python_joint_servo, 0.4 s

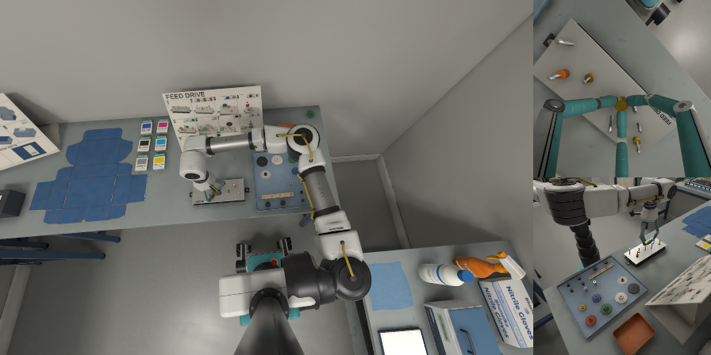R joints 99 -1 -98 86 -86 83 164, 418 192 863, 0 0 -100, -22 98 0, 13, tips 0 -15 199, 11 6 199, -10 6 200. Torso joints 289. Base. Camera 109 -9 1788, 36 -4 -93, -12 -99 0
arm.servo_j([1.724, -0.023, -1.703, 1.502, -1.496, 1.444, 2.865])
arm.gripper.move(0.013)
arm.move_thumb(0.000, -0.015, 0.199)
arm.move_index(0.011, 0.006, 0.199)
arm.move_middle(-0.010, 0.006, 0.200)
torso.move(0.289)
base.move(0.000, 0.000, 0.000)

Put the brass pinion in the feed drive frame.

arm.servo_j([1.709, -0.029, -1.716, 1.495, -1.510, 1.431, 2.865])
arm.gripper.move(0.000)
arm.move_thumb(0.000, -0.009, 0.197)
arm.move_index(0.006, 0.002, 0.197)
arm.move_middle(-0.004, 0.001, 0.197)
